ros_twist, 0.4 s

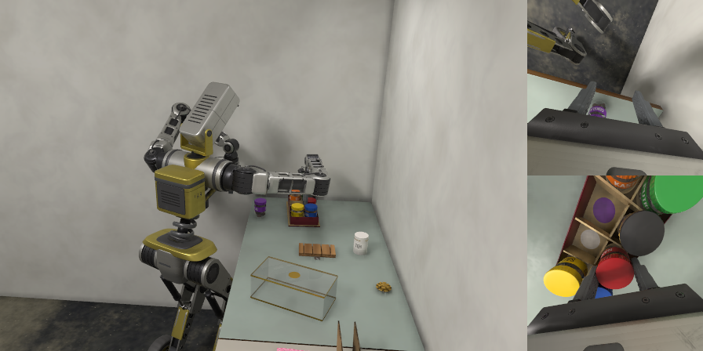R 504 -299 78, 0 0 -100, 96 -27 0, 56. L 340 40 132, 0 0 -100, 86 51 0, 65. Base. Camera -1293 -1074 938, 81 47 -35, 50 -86 2

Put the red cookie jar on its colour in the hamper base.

right_twist: {linear: {x: 0.000, y: -0.001, z: -0.009}, angular: {x: 0.00, y: 0.00, z: 0.00}}
right_gripper: {position: 0.045}
left_twist: {linear: {x: 0.000, y: 0.000, z: 0.000}, angular: {x: 0.00, y: 0.00, z: 0.00}}
left_gripper: {position: 0.065}
cmd_vel: {linear: {x: 0.000, y: 0.000}, angular: {z: 0.000}}
